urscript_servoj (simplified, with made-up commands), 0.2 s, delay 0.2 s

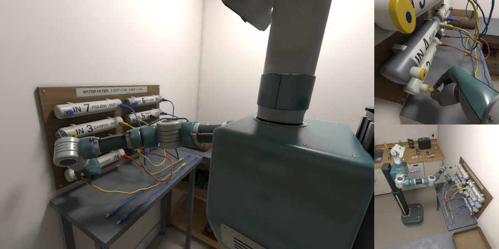R joints 80 -6 -92 52 44 -93 158, 693 87 99, 51 18 -84, 9 -98 -16, 0, tips 16 37 124, 16 57 125, 7 45 62, -11 43 56, -22 42 51. Torso joints 693. Base. Camera 6 312 505, 58 -77 -27, -79 -61 5
servoj([1.3974, -0.1116, -1.6082, 0.9100, 0.7728, -1.6267, 2.7659])
rq_move(255)
set_thumb([0.016, 0.037, 0.124])
set_index([0.016, 0.057, 0.125])
set_middle([0.007, 0.045, 0.062])
set_ring([-0.011, 0.043, 0.056])
set_little([-0.022, 0.042, 0.051])
set_torso([0.693])
set_base([0.000, 0.000, 0.0000])

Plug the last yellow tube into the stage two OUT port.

servoj([1.3944, -0.1446, -1.6059, 0.8276, 0.7689, -1.5907, 2.7306])
set_thumb([0.022, 0.070, 0.107])
set_index([0.023, 0.025, 0.107])
set_middle([0.007, 0.046, 0.062])
set_base([0.000, 0.000, -0.0001])
